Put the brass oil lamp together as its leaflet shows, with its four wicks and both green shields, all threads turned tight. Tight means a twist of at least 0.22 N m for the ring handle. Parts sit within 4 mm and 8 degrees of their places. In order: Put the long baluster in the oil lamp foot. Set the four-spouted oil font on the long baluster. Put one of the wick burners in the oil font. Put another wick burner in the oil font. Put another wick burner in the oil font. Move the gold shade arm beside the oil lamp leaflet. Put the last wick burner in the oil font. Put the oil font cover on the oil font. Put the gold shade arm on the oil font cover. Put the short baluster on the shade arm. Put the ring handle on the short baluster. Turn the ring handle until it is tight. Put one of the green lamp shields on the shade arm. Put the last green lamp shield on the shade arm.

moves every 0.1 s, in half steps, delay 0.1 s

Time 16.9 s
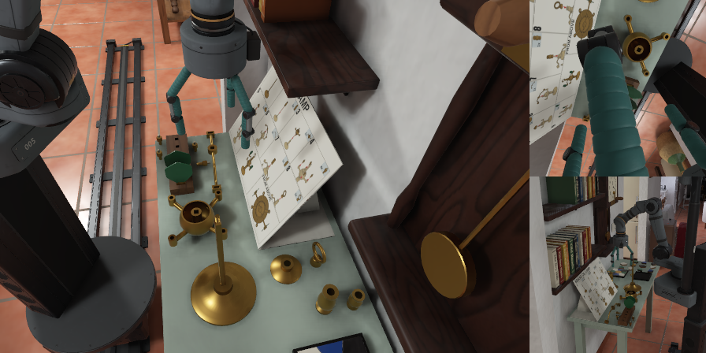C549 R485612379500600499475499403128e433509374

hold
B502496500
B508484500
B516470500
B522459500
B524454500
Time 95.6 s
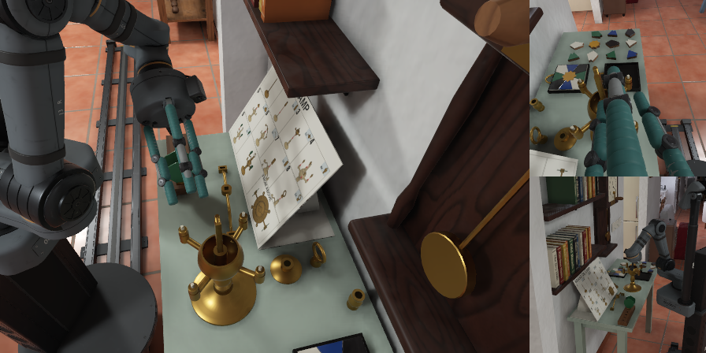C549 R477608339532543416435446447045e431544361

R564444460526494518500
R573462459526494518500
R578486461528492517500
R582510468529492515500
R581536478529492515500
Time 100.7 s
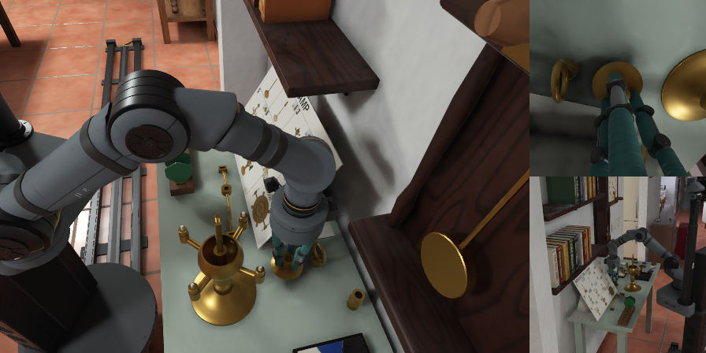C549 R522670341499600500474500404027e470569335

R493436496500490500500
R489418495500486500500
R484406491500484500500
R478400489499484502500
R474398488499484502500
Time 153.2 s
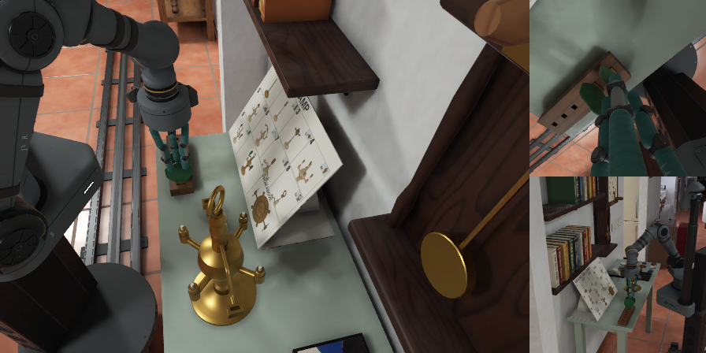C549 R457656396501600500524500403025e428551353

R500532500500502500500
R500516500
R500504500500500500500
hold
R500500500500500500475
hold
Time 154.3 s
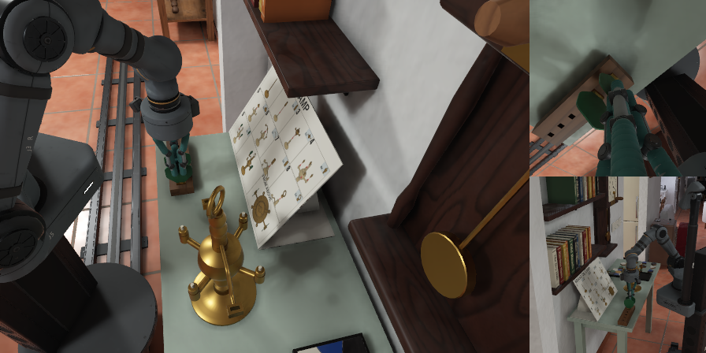C549 R457661396501600500523500403007e429554356

hold
R500498500
R500484500
R500468500
R500464500
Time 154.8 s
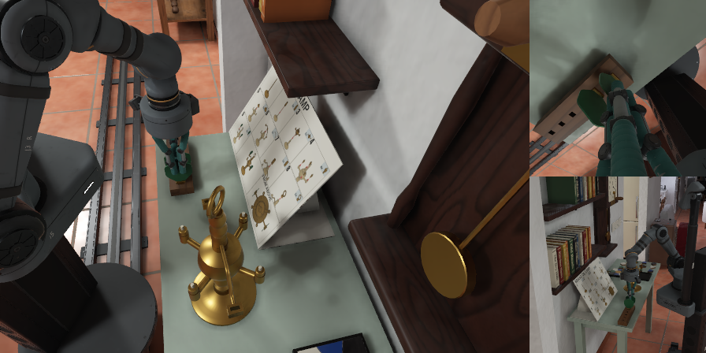C549 R457659397501600500523500403007e429553355

R500470500
R500482500
hold
hold
hold
R501484498
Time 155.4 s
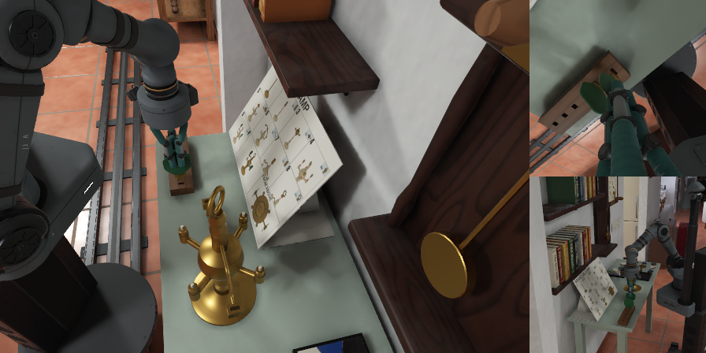C549 R457654396501600500523499403007e428551353

R504466495500498500500
R509446484
R514432475
R521424463500498500500
R527424452
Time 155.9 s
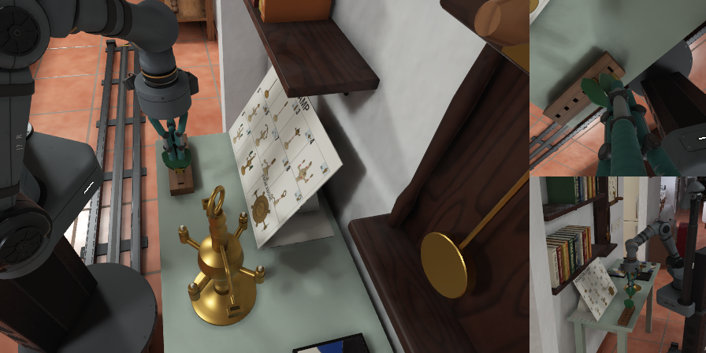C549 R459643393501600500524500403007e426547348

R529426444498498501500
R533430439498498501500
R535434437
R536438434498498499500
R539440432498496499500
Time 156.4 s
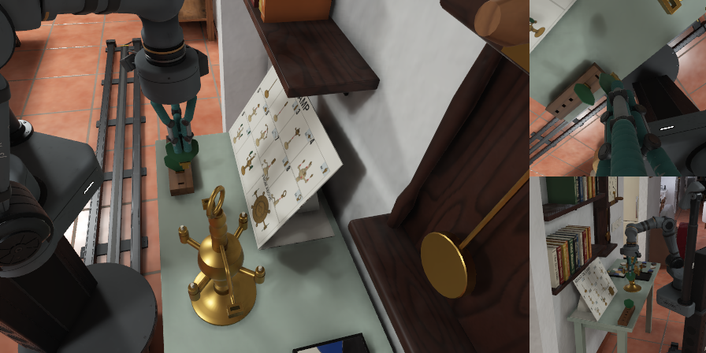C549 R467623378500600501525500403007e424543337

R539444430
R540452426498498501500
R541462425498498501500
R536494435498496499500
R527526452
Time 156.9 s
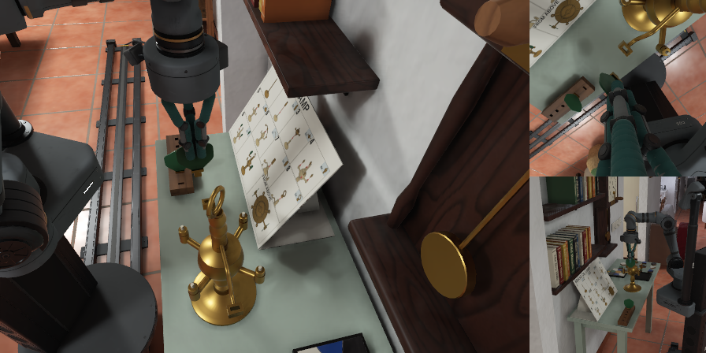C549 R477609359500600500528501404007e426543332

R516536475
R507530492
R501516498500500500500
hold
hold
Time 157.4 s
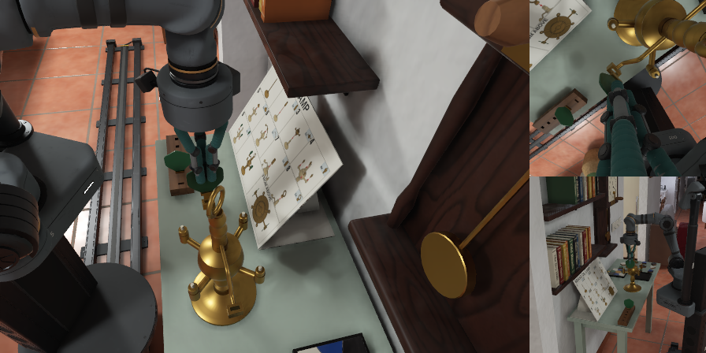C549 R481616352500600500529500404006e427544330

R502502501
R502504501
R502506501
R499506502
R498508501
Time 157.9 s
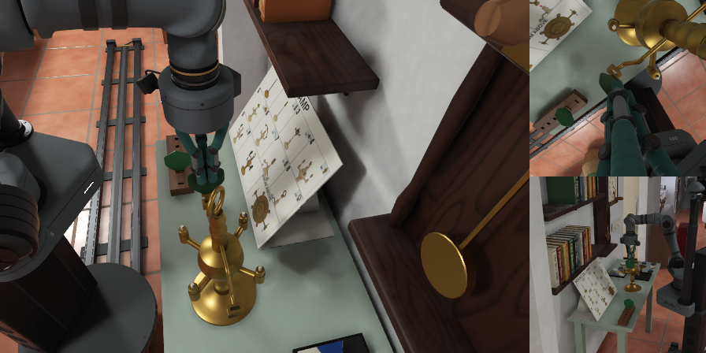C549 R482616352500600500529500404006e427544330

R500510500
R501510498
R500510500
R500510500
R500512500
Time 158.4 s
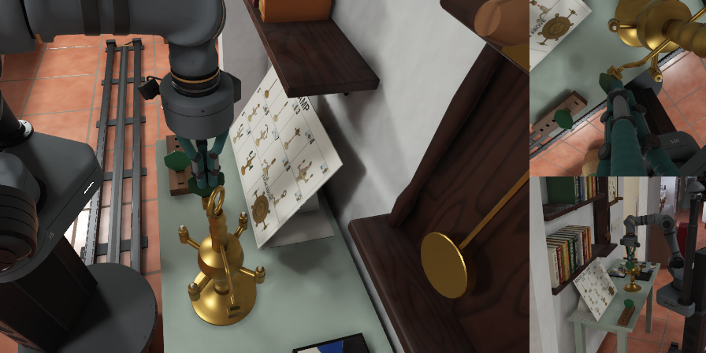C549 R481619352500600500529500404006e427544330

R500512500
R500510500
hold
hold
R500502500500500500518
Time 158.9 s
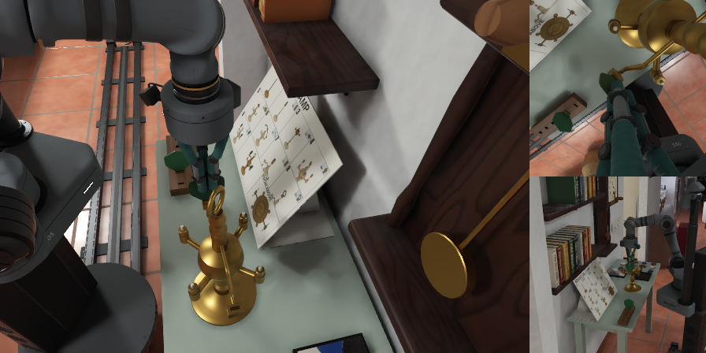C549 R481622352500600500529500404006e427544330

hold
hold
hold
hold
hold
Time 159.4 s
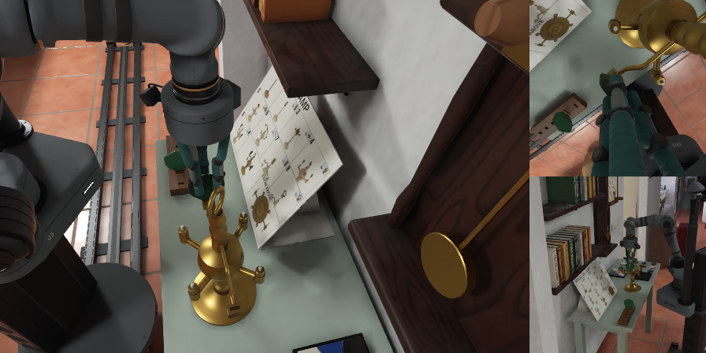C549 R481622352500600500529500404025e427544330

R500496500
R500482500
R500466500
R498444501
R493432504
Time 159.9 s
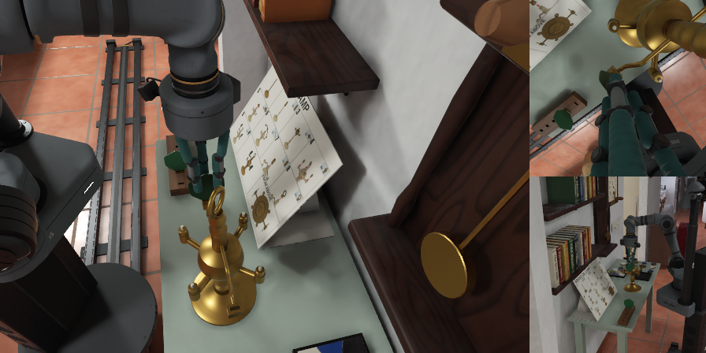C549 R481618352500600500529500404025e427544330

R479456527
R468492553500502500500
R463530568498504501500
R466552571
R470562573500502500500e504510522
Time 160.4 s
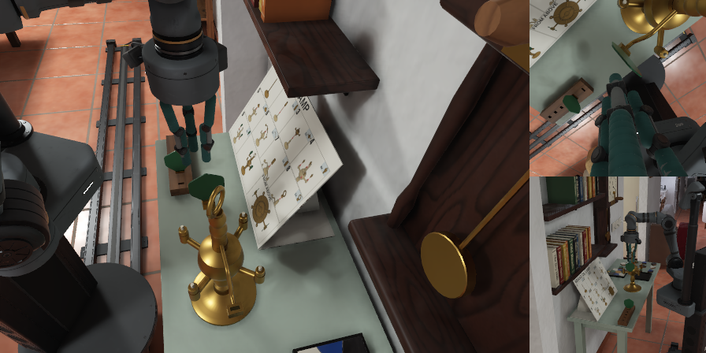C549 R475611362500600499527499404025e424543332

R470562573502502501500
R468560574
R469558576502502499500
R467556578502502499500
R465552577502502501500
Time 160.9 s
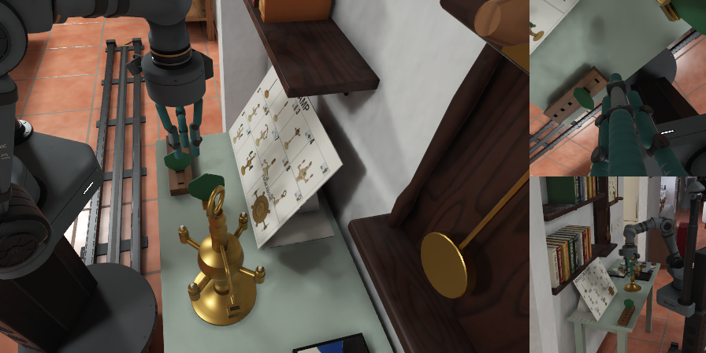C549 R467628382500600498526498403025e426545341

R464550579502502501500
R465550577502502501500
R466548567502502499500
R472546552502502499500
R480540532
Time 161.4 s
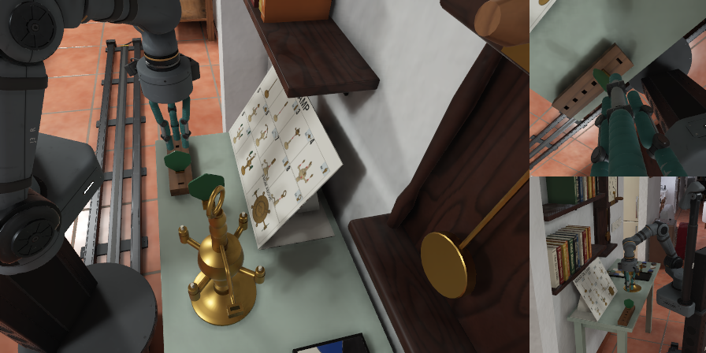C549 R457642402501600498524498403025e428549355

R492532514502502501500
R499516504
hold
R500500500
R500500500
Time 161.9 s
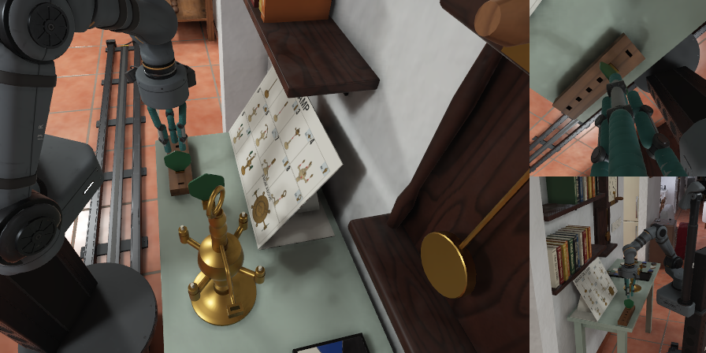C549 R454649406501600499523499403025e429552359

R500502500
R500516500502500501500
R500532500
R500540500
R500542500
